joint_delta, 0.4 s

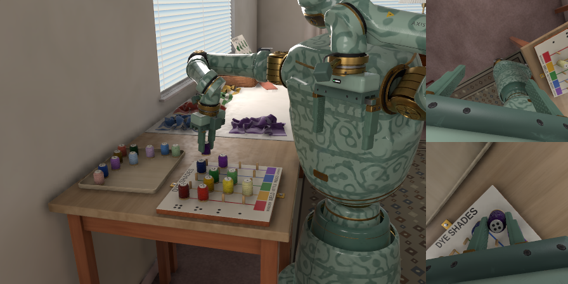R joints 108 62 -97 135 -135 114 -68, 408 -267 83, 4 -14 -99, -97 -24 -1, 30. L joints 149 62 -104 123 164 -125 105, 406 271 276, 0 0 -100, 0 -100 0, 110. Torso joints 187. Base. Camera 968 746 524, -47 -81 -35, -86 51 -3

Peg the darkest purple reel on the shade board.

R477493488494481484513496
